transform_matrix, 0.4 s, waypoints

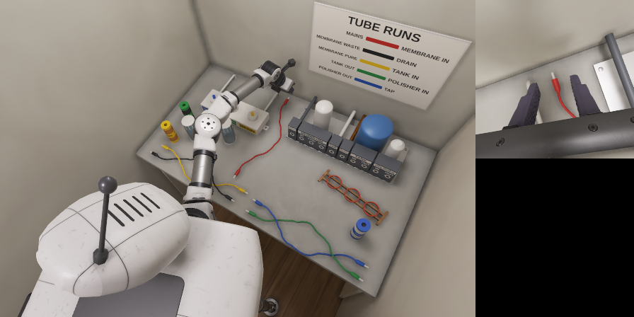R 1008 -156 939, 42 -23 -88, -48 -88 0, 44. Base. Camera 105 -271 1993, 43 22 -87, 20 -97 -15
matrix: 0.771 -0.482 0.416 1.008 -0.425 -0.876 -0.227 -0.156 0.475 -0.002 -0.880 0.939; gripper: 0.044
base: 0.000 0.000 0.000

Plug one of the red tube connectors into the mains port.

matrix: 0.812 -0.382 0.442 1.011 -0.337 -0.924 -0.180 -0.157 0.477 -0.003 -0.879 0.906
